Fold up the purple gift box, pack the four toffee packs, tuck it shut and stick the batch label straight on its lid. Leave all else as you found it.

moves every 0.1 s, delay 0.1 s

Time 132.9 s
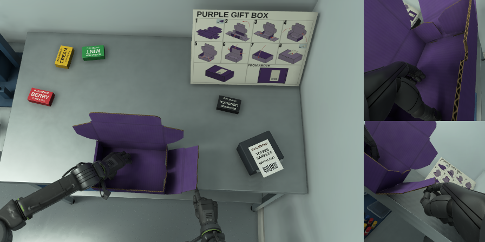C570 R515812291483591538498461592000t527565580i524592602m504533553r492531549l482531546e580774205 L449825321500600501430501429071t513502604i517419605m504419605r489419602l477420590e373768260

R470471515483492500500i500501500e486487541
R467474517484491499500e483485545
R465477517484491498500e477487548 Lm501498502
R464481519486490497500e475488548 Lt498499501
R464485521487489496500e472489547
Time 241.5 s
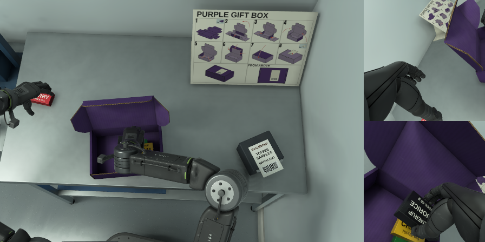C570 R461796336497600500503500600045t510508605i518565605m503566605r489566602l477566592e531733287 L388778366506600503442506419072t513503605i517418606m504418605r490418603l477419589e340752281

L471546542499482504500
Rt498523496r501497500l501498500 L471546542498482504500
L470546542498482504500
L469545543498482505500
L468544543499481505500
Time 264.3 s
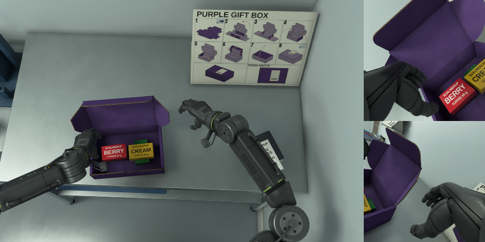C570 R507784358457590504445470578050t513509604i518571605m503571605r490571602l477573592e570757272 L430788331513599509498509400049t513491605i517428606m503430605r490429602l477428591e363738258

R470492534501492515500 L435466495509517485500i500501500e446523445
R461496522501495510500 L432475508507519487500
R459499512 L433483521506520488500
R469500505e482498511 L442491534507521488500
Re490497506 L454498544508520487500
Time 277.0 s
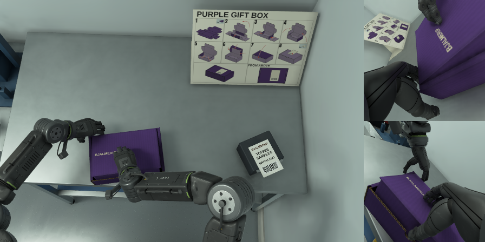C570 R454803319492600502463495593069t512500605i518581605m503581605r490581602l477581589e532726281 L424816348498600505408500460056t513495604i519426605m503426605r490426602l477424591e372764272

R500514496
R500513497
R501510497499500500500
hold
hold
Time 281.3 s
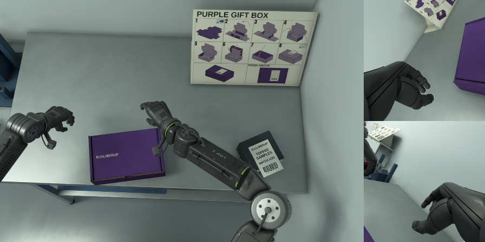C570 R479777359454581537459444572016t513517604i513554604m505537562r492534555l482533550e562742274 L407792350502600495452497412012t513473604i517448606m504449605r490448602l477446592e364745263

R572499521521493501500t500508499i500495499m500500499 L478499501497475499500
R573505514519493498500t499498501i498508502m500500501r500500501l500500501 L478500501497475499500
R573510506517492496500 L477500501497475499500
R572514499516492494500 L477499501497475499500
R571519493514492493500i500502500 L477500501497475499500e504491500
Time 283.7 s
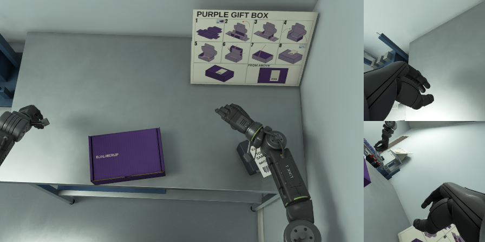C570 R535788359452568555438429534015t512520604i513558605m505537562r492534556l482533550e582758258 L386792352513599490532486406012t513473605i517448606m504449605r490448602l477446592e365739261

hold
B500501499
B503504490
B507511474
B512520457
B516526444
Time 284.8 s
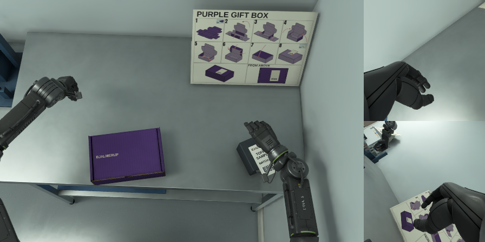C570 R561789345471569567450430551015t512520604i513558605m505537562r492534556l482533550e576758233 L416792381509599487504486401012t513473605i517448606m504449605r490448602l477446592e370739300

B505508482
B502506488
B502511479
B504520461
B506528446
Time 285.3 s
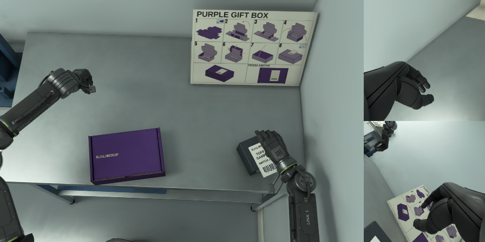C570 R568789336477568569456429555015t512520604i513558605m505537562r492534556l482533550e573758225 L427791385508599486495487401012t513473605i517448606m504449605r490448602l477446592e373739310

B508533437
B508535435
B507533438
B506527447
B505520461
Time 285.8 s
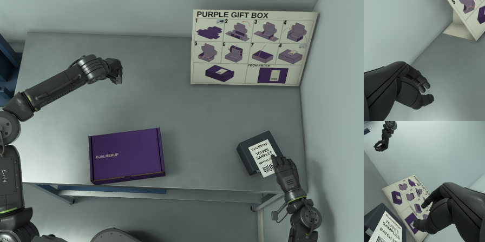C570 R577788315493569572469429564015t512520604i513558605m505537562r492534556l482533550e558758205 L451792395505599484473486405012t513473605i517448606m504449605r490448602l477446592e383739332

B503511479
hold
hold
hold
hold
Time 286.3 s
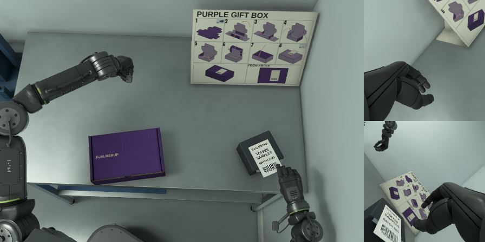C570 R579788311495568573471429565015t512520604i513558605m505537562r492534556l482533550e555758202 L456792395504599484469486406012t513473605i517448606m504449605r490448602l477446592e385739335

hold
hold
hold
hold
R500512494507500503500
R501525489513500506500
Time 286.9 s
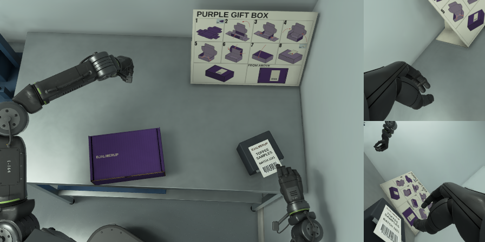C570 R579788312495568573471429564015t512520604i513558605m505537562r492534556l482533550e556759202 L456792395504599484470486406012t513473605i517448606m504449605r490448602l477446592e385739335

R503537485518500508500
R504542485519501508500
R503543492516501506500
R501541501
R498532513
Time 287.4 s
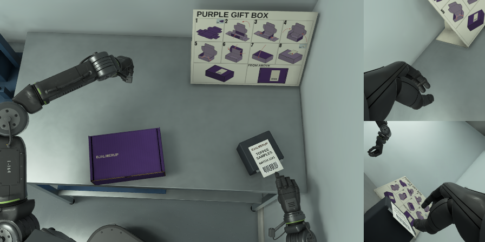C570 R580802308490551585479415548015t512520604i513558605m505537562r492534556l482533550e556772203 L456792395504599484470486406012t513473605i517448606m504449605r490448602l477446592e385739335

R496521520502501501500
R495512524
R495505524
R497501517
R497500510
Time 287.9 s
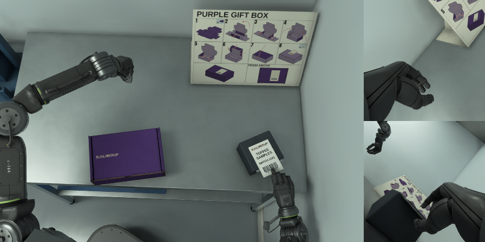C570 R579810316489548587480413546015t512520604i513558605m505537562r492534556l482533550e555776212 L456792395504599484470486406012t513473605i517448606m504449605r490448602l477446592e385739335

hold
hold
hold
Rt500503500i500497500
Rt500505500i500495500
Rt500505500i500495500
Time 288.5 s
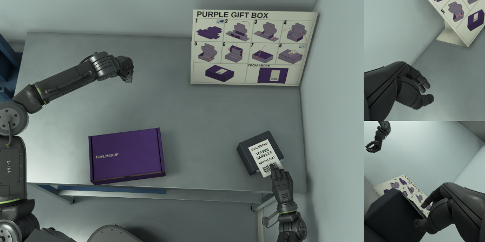C570 R579810317490548587480413546013t512521604i513557605m505537562r492534556l482533550e555777213 L456792395504599484470486406012t513473605i517448606m504449605r490448602l477446592e385739335

Rt500505500i500495500
Rt500504500i500495500
Rt500504500i501495500
Rt500504500i501495500
Rt500504500i501495500
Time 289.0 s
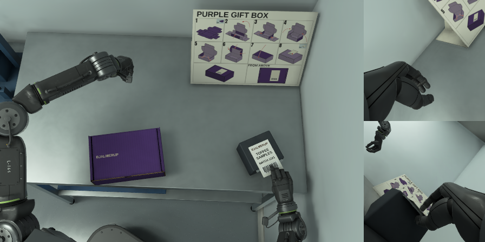C570 R579810318490548587480413546003t513528604i513549606m505537562r492534556l482533550e555777213 L456792395504599484470486406012t513473605i517448606m504449605r490448602l477446592e385739335

Rt500504500i500495500
Rt500505500i500499500
Rt500505500i500500499
Rt500505500
R499499500t500503498i501493498l501500499
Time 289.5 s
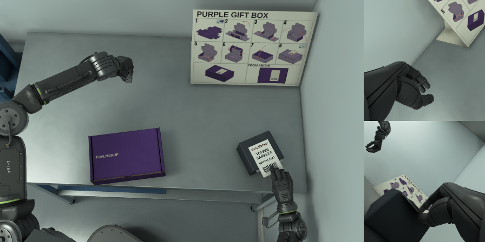C570 R579810317490548587480413546000t513533605i513548606m505537562r492534556l482533550e555777213 L456792395504599484470486406012t513473605i517448606m504449605r490448602l477446592e385739335

Rt501505498i502489498m500500497r500500498l501500498
Rt501503498
Rt500504498r500500497l500500498
Ri501492497m500500497l500500498
R499499499t500506498r500500498l500500498
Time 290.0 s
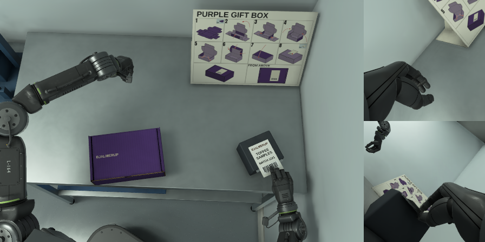C570 R579809317490548587480413546000t513533604i514545606m505537560r492534553l482533548e555776213 L456792395504599484470486406012t513473605i517448606m504449605r490448602l477446592e385739335

R499492498m500500497r500500498l500500498
R499484497e502489498
R499474495t500504499r500501498l500501499
R500467493
R500460490
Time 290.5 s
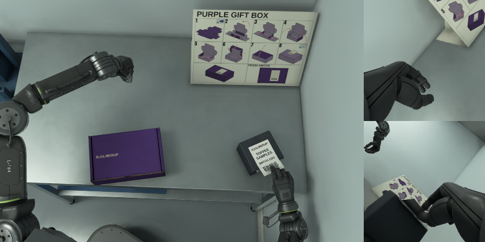C570 R579805317490548587480413546000t513535604i514544605m505537556r492534550l482534546e556772210 L456792396504599484470486406012t513473605i517448606m504449605r490448602l477446592e385739335

R500455490
R500452489
R501454489t501505498i500495498l500500499
R500466492
R499480495
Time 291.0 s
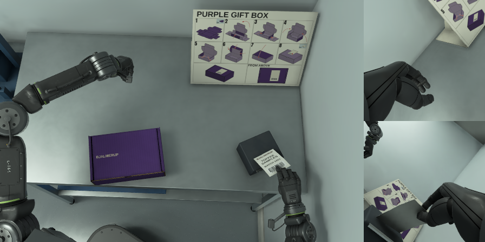C570 R580788313490549587480413546000t513535604i514544605m505537556r492535550l482534545e556766203 L456792395504599484470486406012t513473605i517448606m504449605r490448602l477446592e385739335

hold
R499496499
hold
hold
B499500500
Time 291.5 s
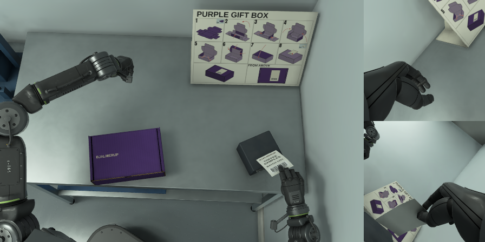C570 R580785313490548587480413546000t513535604i514544605m505537556r492535550l482534545e556765202 L456792395504599484470486406012t513473605i517448606m504449605r490448602l477446592e385739335

B494497500
B483493500
B470489500
B459485500
B450481500
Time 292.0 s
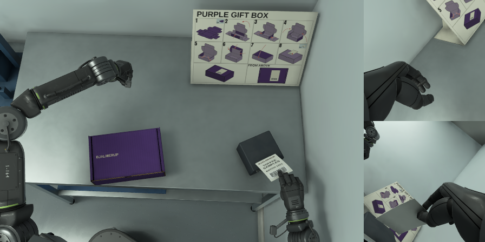C570 R578785304490549587480414546000t513535604i514544605m505537556r492535550l482534545e554765189 L454792387504599484470486406012t513473605i517448606m504449605r490448602l477446592e382739323

Rt502504499 B444478500
B441477500
B442477499
B444479499
B450481500
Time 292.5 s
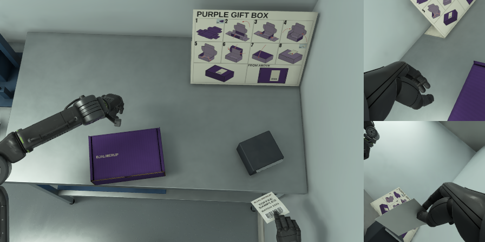C570 R572785271490548587480413546000t513534604i514544605m505537556r492535550l482534545e548765158 L449792354504599484469486406012t513473605i517448606m504449605r490448602l477446592e377739291

B458484500
B468487500
B480492500
B492497500
hold
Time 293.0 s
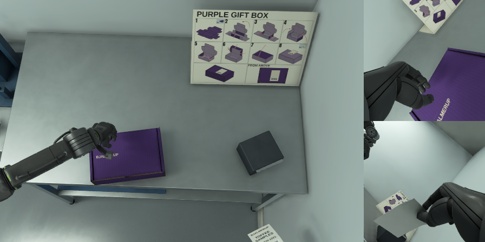C570 R569785252490548587480413546000t513534604i514544605m505537556r492535550l482534545e545765143 L445791335504599485469487406012t513473605i517448606m504449605r490448602l477446592e375740276

hold
hold
hold
hold
hold
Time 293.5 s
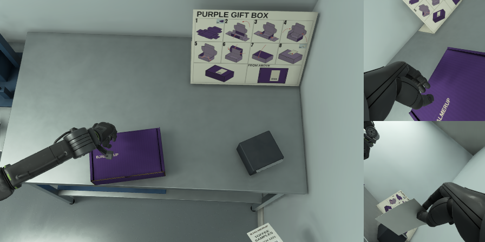C570 R569785253490548587480413546000t513534604i514544605m505537556r492535550l482534545e545765142 L445792336504599485469486406012t513473605i517448606m504449605r490448602l477446592e374739276

hold
R481499513500501500500
R462498526500503500500
R447498537500504500500
R440498541500504500500
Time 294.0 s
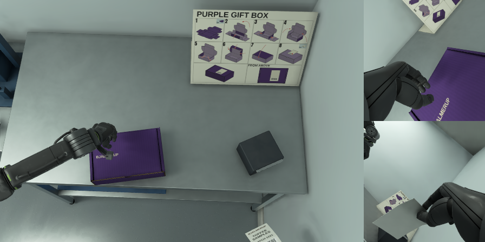C570 R563785257491548587481413546000t513534604i514544605m505537556r492535550l482534545e545766144 L445792336504599484469486406012t513473605i517448606m504449605r490448602l477446592e374739276

R438499543500505500500
R439499543500504499500e499524526
R445499538500504499500e497530526
R451499532500503500500e495535526
R457499528500503500500e493537526
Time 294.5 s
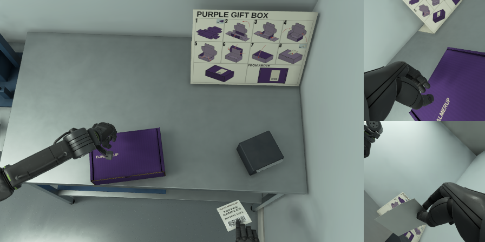C570 R541784274497548588483413547000t513534604i514544605m505537556r492535550l482534545e544775152 L445792336504599484469486406012t513473605i517448606m504449605r490448602l477446592e374739276

R456499528e494521530 L497499499
R453499530500502500500e496498536 L495497499
R448499534500503500500e496480543 L493496499
R446500538500505499500e492477552 L492496499
R444501540499506499500 L491496499500501500500
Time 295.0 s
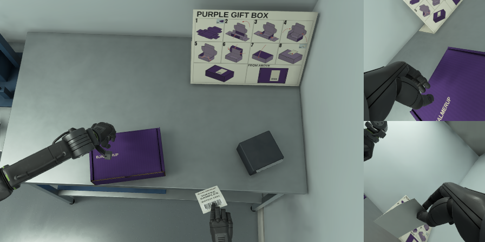C570 R523784286499547588486413547000t513534604i514544605m505537556r492535550l482534545e542776166 L444791336504599484469486406012t513473605i517448606m504449605r490448602l477446592e373739276

R442501542499506499500 L491496499
R440500542499506499500 L492496499
R439499543499505499500 L494497499
R439499543499505499500
R439498543500505500500
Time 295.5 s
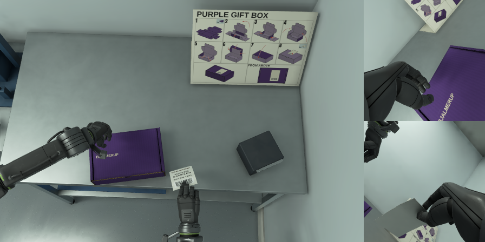C570 R500784303505548587488413548000t513534604i514544605m505537556r492535550l482534545e533771190 L441790336504599484469486406012t513473605i517448606m504449605r490448602l477446592e370739276

R439499542500505500500
R439498542500505500500
R439498542500505500500
R438497543501505500500
R441500540501505500500
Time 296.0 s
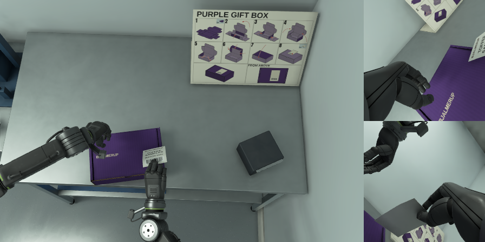C570 R477784321511549587491414550000t513534604i514544605m505537556r492535550l482534545e514771211 L441790336504599484469486406012t513473605i517448606m504449605r490448602l477446592e370739276

R448507534501504500500e439518533
R459515524e450527521
R476522510500502501500e468534510
R489526499e484536500
R499526490e497532495
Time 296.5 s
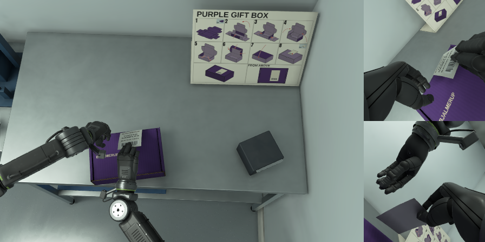C570 R460789332515549586493414550000t513534604i514544605m505537556r492535550l482534545e497780219 L441790336504599484469486406012t513473605i517448606m504449605r490448602l477446592e370739276

R501523486e503527492
R502521485501500500500e506521492
R502519485
R503518485
R502517486
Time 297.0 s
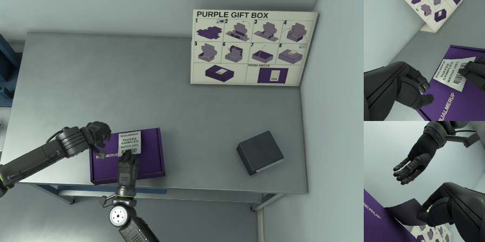C570 R460798327515549586494414550000t513534604i514544605m505537556r492535550l482534545e499788216 L441790336504599484469486406012t513473605i517448606m504449605r490448602l477446592e370739276

R503516486
R501513488
hold
R501503495
hold
